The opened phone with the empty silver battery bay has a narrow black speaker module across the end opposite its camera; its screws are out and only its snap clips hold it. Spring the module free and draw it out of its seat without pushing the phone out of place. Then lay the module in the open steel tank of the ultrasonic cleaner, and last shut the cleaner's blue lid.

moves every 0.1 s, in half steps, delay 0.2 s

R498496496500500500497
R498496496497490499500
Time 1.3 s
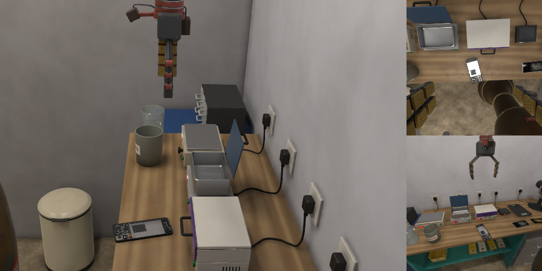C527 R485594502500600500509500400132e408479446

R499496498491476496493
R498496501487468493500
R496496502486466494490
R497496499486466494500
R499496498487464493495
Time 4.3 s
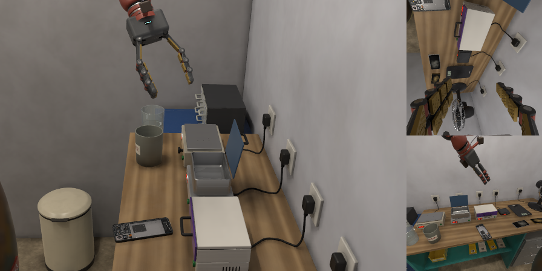C527 R486593505544572446589477540081e406486468

R497494499472476510496
R497494499472476510500
R499496498473476509500
R499496498481484508500
R498496496490492503500
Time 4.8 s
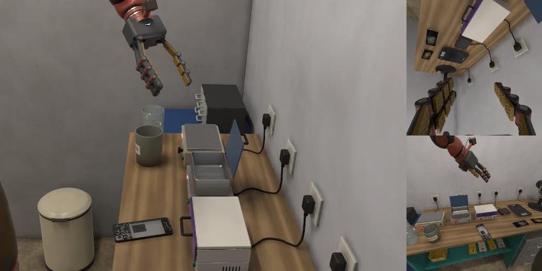C527 R487592506550562439578498563075e406489474

hold
hold
hold
hold
hold
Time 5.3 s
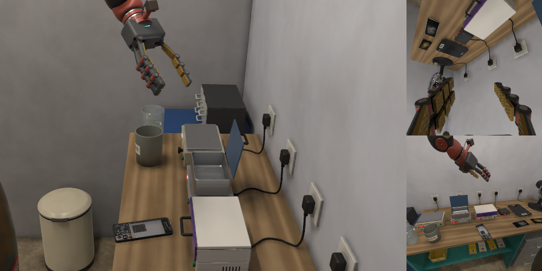C527 R487592506552558438574504567075e406490475

R495494496
hold
R495494496
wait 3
R498500496
R498506496e506516508
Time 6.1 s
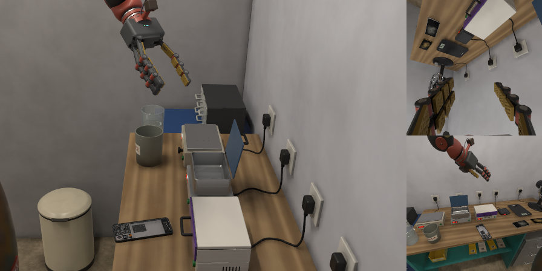C527 R486592505552558438574504567075e406490475

R496514497e505526509
R496522497e504534507
R496528497e504540507
R498536496e506546508
R498542496e507550510
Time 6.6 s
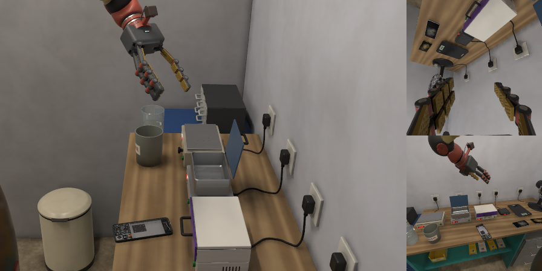C527 R486596505552558438574504567075e406493475

R498546496e508552511
R498544496e507552510
R496542497e505550509
R496540497e505550509
R497538499e505548509
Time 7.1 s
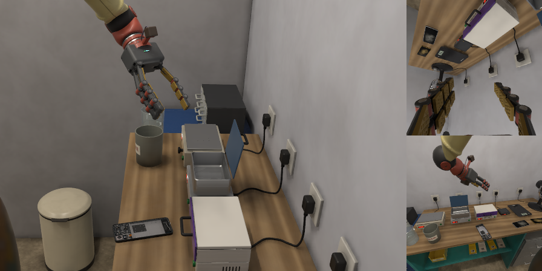C527 R486609505552558438574504567075e406505476

R499534498e506546508
R498532496e505544506
R498534496e505544506
R498536496e504546507
R497538499e505548509
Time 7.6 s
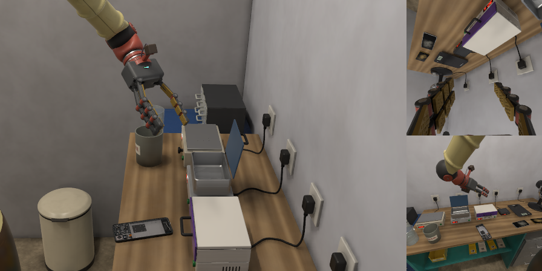C527 R486619505552558438574504567075e406515476

R496538497e505548509
R496536497e505546509
R498532496e505544506
R499532498e505544506
R499534498e505546506
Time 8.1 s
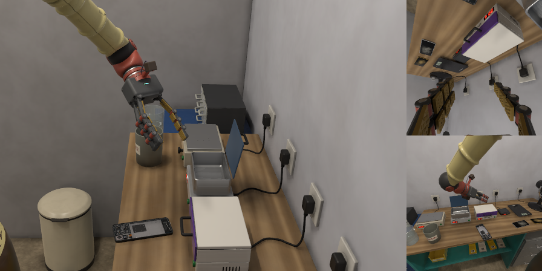C527 R486630505552558438574504567075e406526476

R498536496e504546507
R498536496e504546507
R496534497e504544507
R497534499e504544507
R499534498e504544507
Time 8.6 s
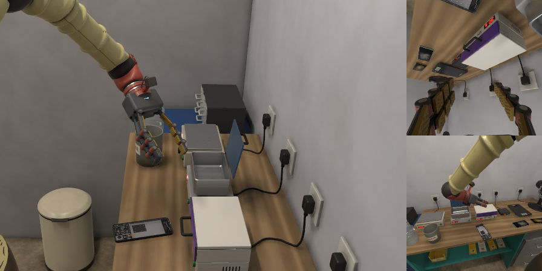C527 R486640505552558438574504567075e406536476

R498534496e505544506
R498536496e505544506
R496534497e504544507
R497534499e504544507
R499530498e504542507
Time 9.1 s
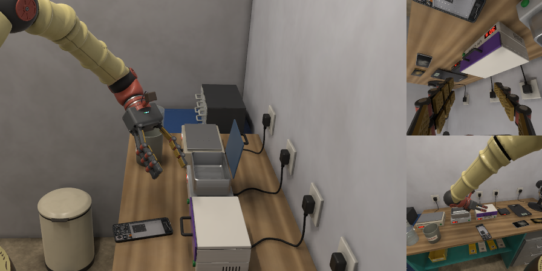C527 R486651505552558438574504567075e406547476

R499532498e505542506
R498532496e505542506
R496534497e504542507
R496532497e504542507
R499532498e505542506
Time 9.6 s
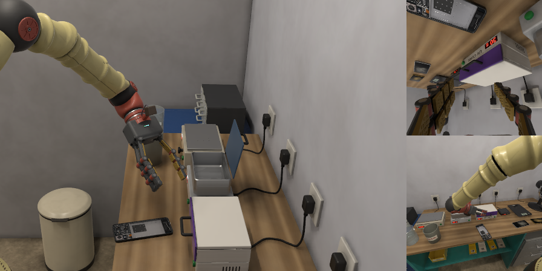C527 R486660505552558438574504567075e406556476

R499532498e505542506
R499530498e505540506
R498524496e503538505
R498518496e501534502
R496510497e502526504
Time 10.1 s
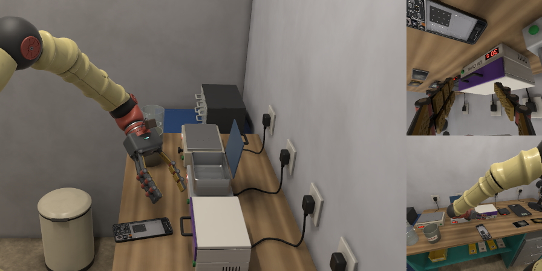C527 R486669505552558438574504567075e406566476

hold
hold
R499498498
hold
hold
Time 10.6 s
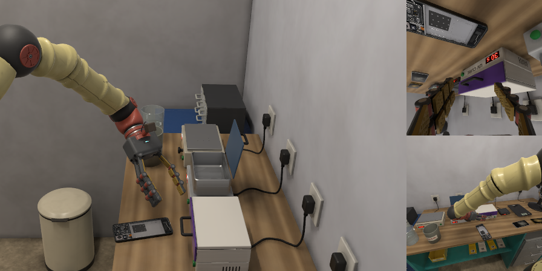C527 R486672505552558438574504567075e406570475

R501516493500500500460
R505536488500500500460
R510552484500502500460
R510554484
R508550485
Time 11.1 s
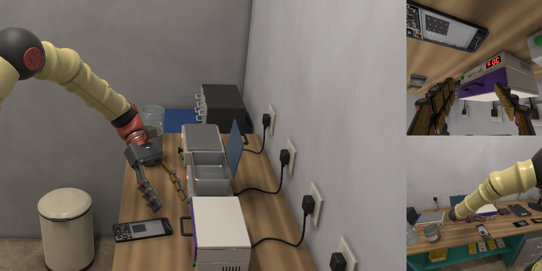C527 R487677504552558438574504567075e407571476

R507542487502500499460
R503532489502500499460
R502526490501498502460
R500512496501498502464
R498502496502500499500
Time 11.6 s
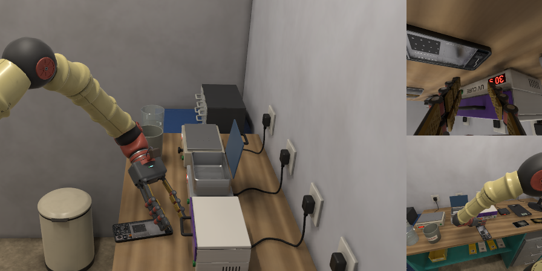C527 R490689501552558437575504566046e411577480

R499496498
hold
hold
hold
hold
R497500499
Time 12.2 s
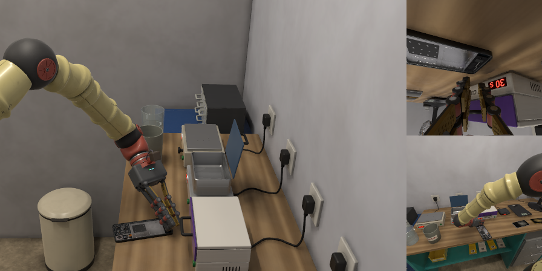C527 R490691501552559438575504566014e412578480

R496504502500498500500
R496506502
R497506499
R497506499
R497506499
R497504499
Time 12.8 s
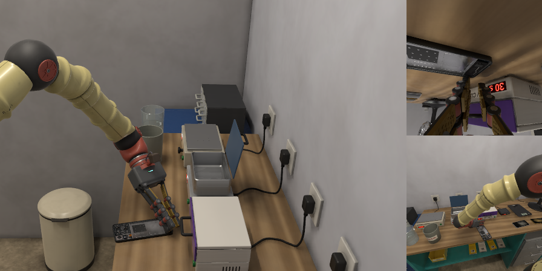C527 R490693501552559438574504567014e412579481

R499504498
hold
hold
R497502499500488500500
R496502500500474500500
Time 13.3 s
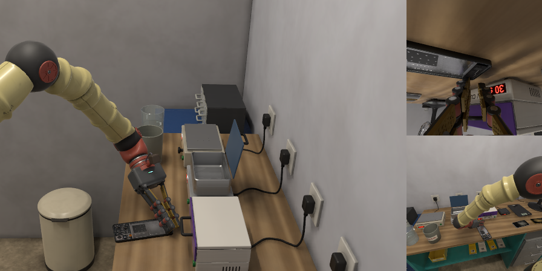C527 R490693502552559438574504567015e412580482

R495502498502468499500
R495502498505468502500
R496502497514476506500
R498500496523484510500
R498502496523488510500
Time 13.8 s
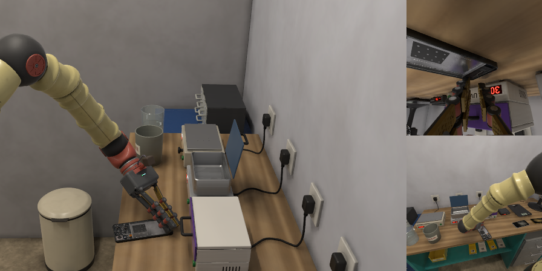C527 R489693502565559452557503582015e408575477

R496502497518486509500
R496502497514484506500
R497502499514482506500
R498502496514478506500
R498502496513474507500
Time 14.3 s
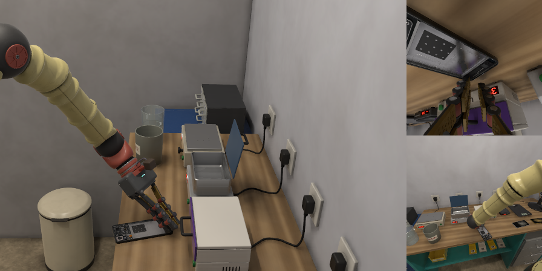C527 R489693502565571472546492588014e404567465

R498502496514474509500
R498502496511476508500
R498502496507484505500
hold
R499502498
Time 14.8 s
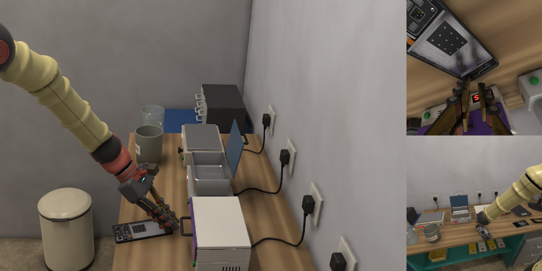C527 R489693502564577494527485595014e401562454

hold
R498500496
R493492495
R487482493502502499500
R481474494513510500500
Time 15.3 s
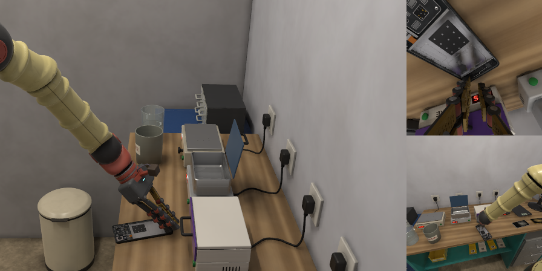C527 R489693502563577495526485595014e401561453

R478472493523520501500
R478474493528526501500
R480480497528528501500
R484486499529528503500
R488488499527526504500
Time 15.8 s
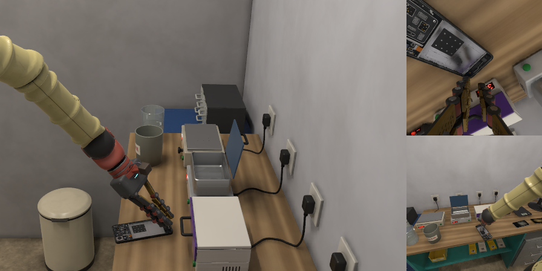C527 R484688501563578499540470586015e395558447

R490490498527528504500
R490490498529528503500
R490490498529526503500
R493490499527526504500
R493492499528528506500
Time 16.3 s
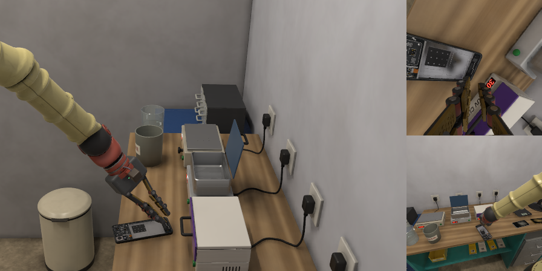C527 R482686501560580503560452563014e392557443

R494494501526528507500
R494494501526528507500
R494492501526528507500
R494494501526528507500
R494496501526528507500
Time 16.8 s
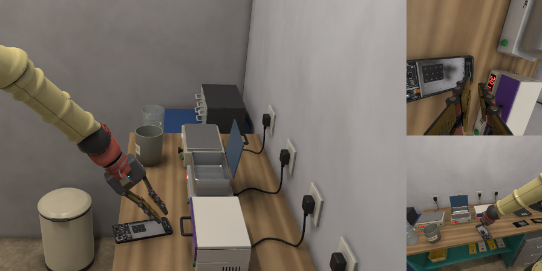C527 R480685502557581508576443532014e389557439

R496496500526528507500
R496496500524528508500
R496496502524530508500
R498498501525530509500
R498498501523528510500
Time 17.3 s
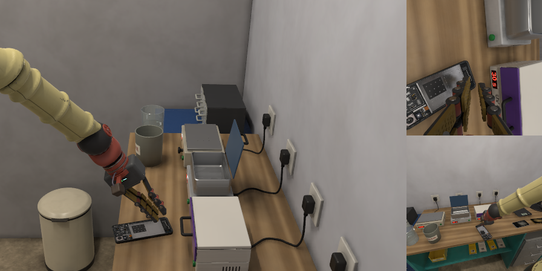C527 R479684503554583513584445498015e388557437

R498498501523528510500
R499498503523530510500
R499498503523530510503
R499500503523530510500
R499502503523530510509
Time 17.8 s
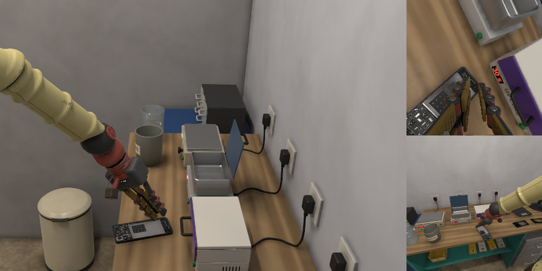C527 R479685504551585517583458464015e388558436

R502502504522530511500
R502502504520530512510
R502502504520530512500
R504504503522530511510
R504504503522530511500
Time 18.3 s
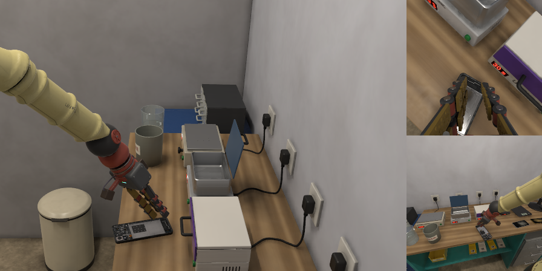C527 R480686505547586520572476435030e390558436

R505506504520530512516
R507508505520530512500
R510512506521530514523
R513516507519530515500
R515516508517528511500
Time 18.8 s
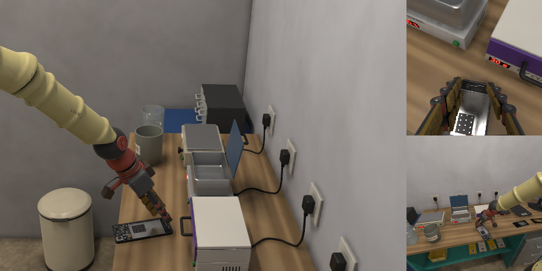C527 R482689507543587524552498415051e393559438

R509510504511518508500
hold
hold
hold
R495502496501498497500
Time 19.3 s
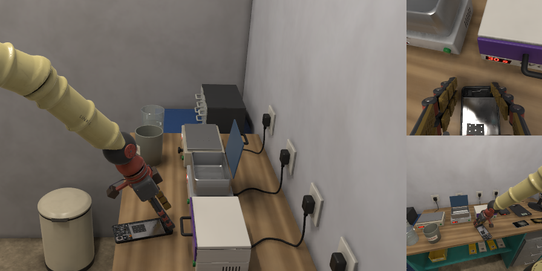C527 R485692508540588526537510408063e398560441

R495508494
R495508496
R497506499
R496504502
R496502502
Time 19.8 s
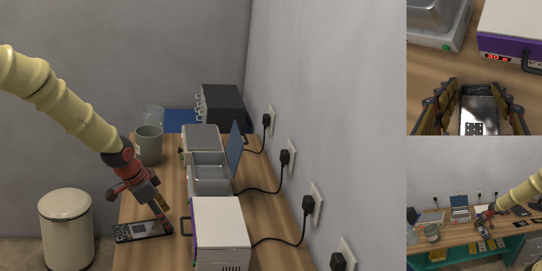C527 R484694508541587527538510408063e398561441

R497500499
R497502499
hold
hold
hold
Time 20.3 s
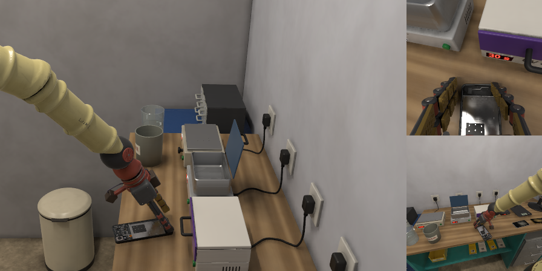C527 R484694508541587526538510408063e398562441

R497500499500500500489
hold
hold
hold
hold
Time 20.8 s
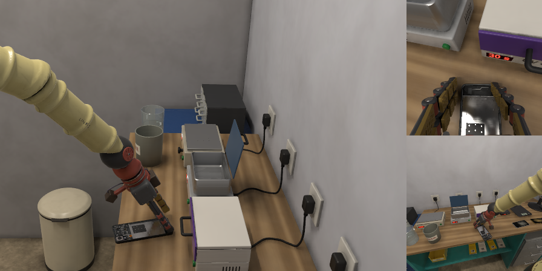C527 R484694508541587526538509408063e398562441

hold
hold
hold
hold
hold
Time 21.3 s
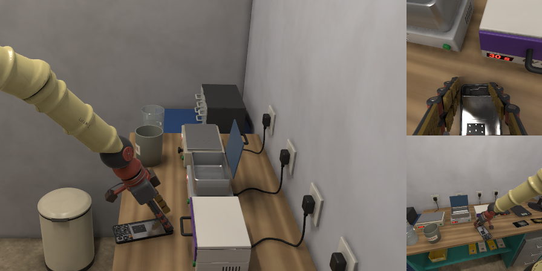C527 R484694509541587526538510408054e398562441

R497498499494498497500
R496494500486498494500
R495490503479502491500
R496488505475506491500
R496488505472508490500
R496490505473512492500
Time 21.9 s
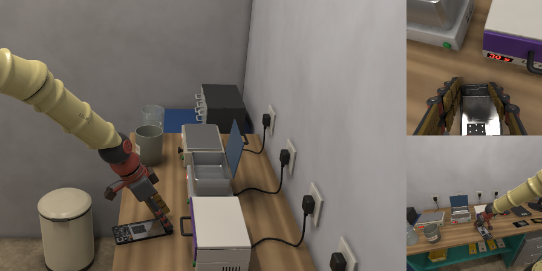C527 R483694509544588518538500407054e396564442

R493492504477518492500
R493492504481522494500
R494494501486526496500
R493496499495530498496
R493498495502532499500
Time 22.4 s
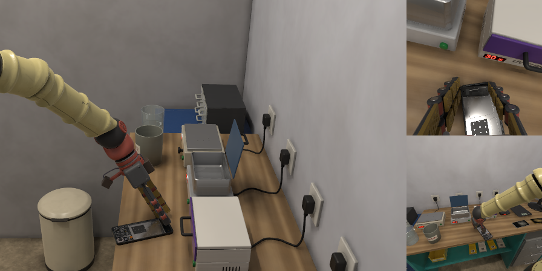C527 R482692510551585492524476406053e396569450

R492500493507530501500
R492500493513528500500
R491502491518528500500
R493506490523526497500
R493506490527524495507
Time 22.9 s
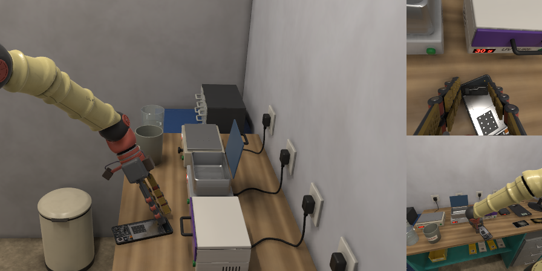C527 R481692510548586480498479402051e398571455

R493506490527520495500
R494506492523516497517
R499498494515512503500
R503490496509510513516
R506488499509514522500
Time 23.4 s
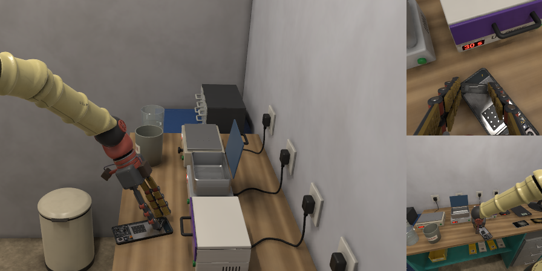C527 R479693508547588490478501403054e395570449

R508494498510516528505
R509496500511518530500
R507494501510518528500
R503496501508510519500
hold
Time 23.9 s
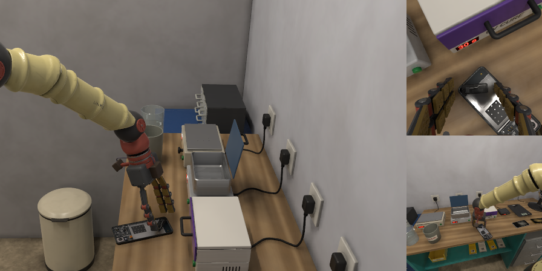C527 R481692508528596493464504407075e401569450

hold
hold
R500502500500494500500
R499508503498486501500
R499510503
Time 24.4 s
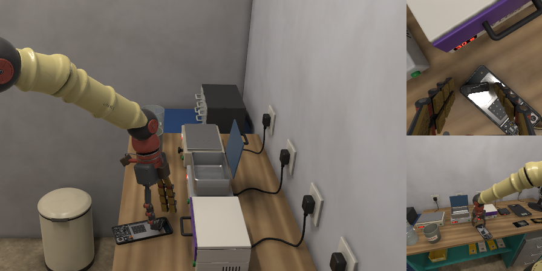C527 R482692509520598495460504408075e404569450

R498506501500496500500
R499502498
R498498496
hold
R499496498500500500493
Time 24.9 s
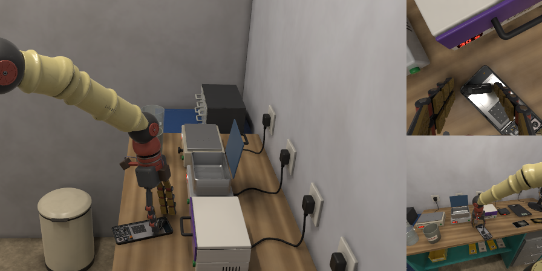C527 R482695509519598496466503406075e405570451

hold
hold
R496498497
hold
hold
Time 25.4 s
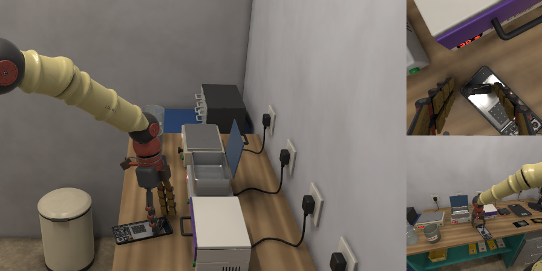C527 R482695509519598496466503406075e405570451

R499496498502500499493
R500496500
R499496503500500500490
R500496504
R500496504500500500492
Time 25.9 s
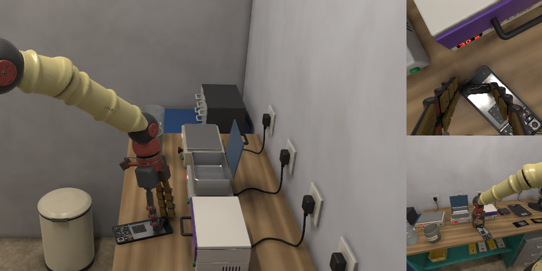C527 R482695509519598496466503406060e405570451

R500496504
R500496504
hold
R500496500
hold
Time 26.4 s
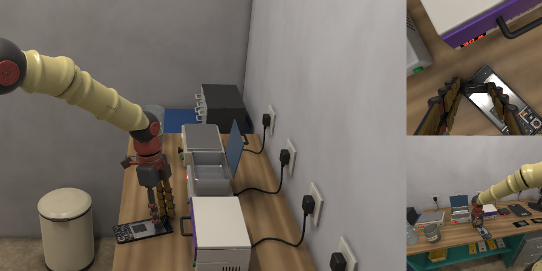C527 R483695511519598496466503406052e406570452

R499498498
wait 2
R497494499
R497486499
R499472498
R499462498
R498472496
R496488497
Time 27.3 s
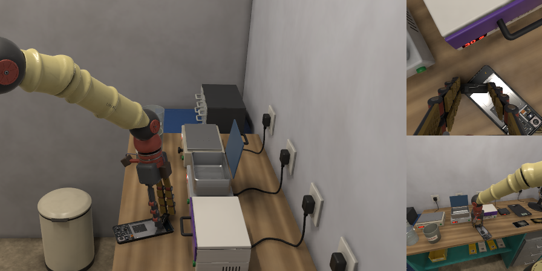C527 R483693511519598496466503406052e405569452

hold
hold
R499496498
hold
R501496497
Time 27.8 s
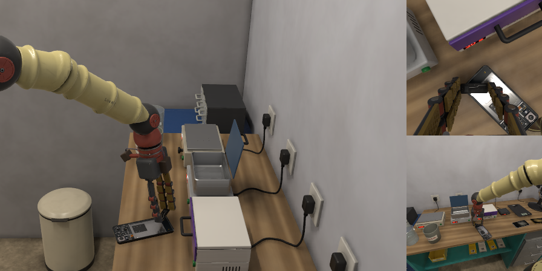C527 R483689511519598496466503406052e404568451

hold
R499496498
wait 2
R497492499
R499484498e505490506
R499470498e505476506
R499456498e508462507
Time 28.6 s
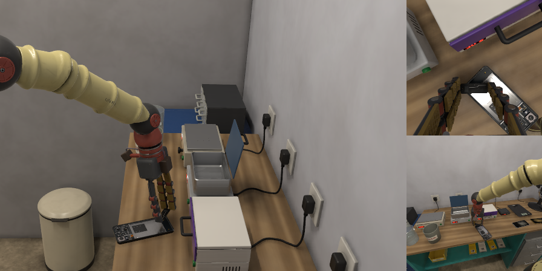C527 R483689511519598496466503406052e404568451

R496448497e505454506
R499438498e504452503
R498442496e504456503
R498450496e505460504
R496456497e506462508
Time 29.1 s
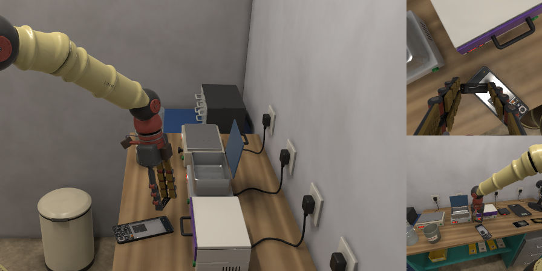C527 R483678511519598496466503406052e404557451

R497456499e506462508
R499454498e505460506
R498452496e505460506
R498454496e505460506
R497454499e505462506
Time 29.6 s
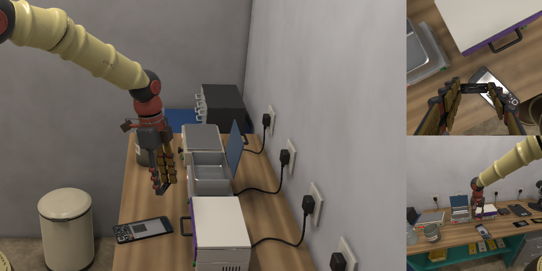C527 R483666511519598496466503406052e404546450

R497456499e505464506
R499464498e508466507
R498476496e509474509
hold
hold
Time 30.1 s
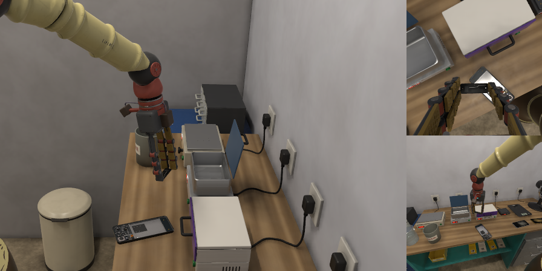C527 R483655512519598496466503406052e404535451

hold
hold
hold
R515494515500494504500
R532492535499486507500
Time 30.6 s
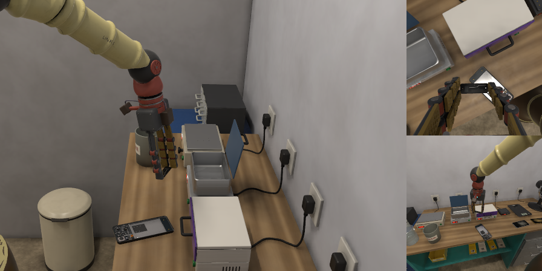C527 R483654511519598496466503406052e404533451

R548494554498480510500
R555496562499476512500
R561496569502474512500
R563500573502474512500
R562508571503478510500
